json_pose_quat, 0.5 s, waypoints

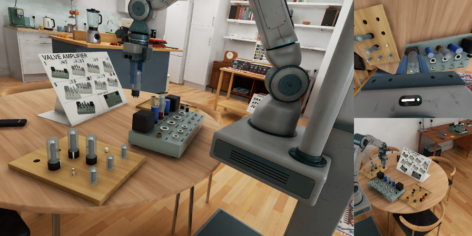R 478 262 965, 0 1 -100, 25 -97 0, 28. Base. Camera -99 772 1128, 56 -75 -35, -77 -63 13
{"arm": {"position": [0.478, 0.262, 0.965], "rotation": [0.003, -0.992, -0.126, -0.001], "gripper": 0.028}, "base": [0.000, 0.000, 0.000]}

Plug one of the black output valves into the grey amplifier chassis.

{"arm": {"position": [0.457, 0.065, 1.000], "rotation": [-0.001, -0.993, -0.122, 0.005], "gripper": 0.000}}
